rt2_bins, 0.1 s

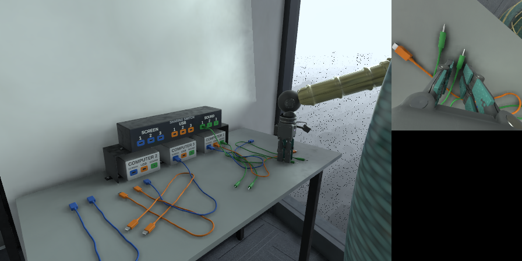R 654 -441 24, -2 -1 -100, -41 91 0, 25. Camera 79 353 430, 81 -50 -30, -53 -85 -2

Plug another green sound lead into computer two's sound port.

0 127 128 127 128 128 128 198
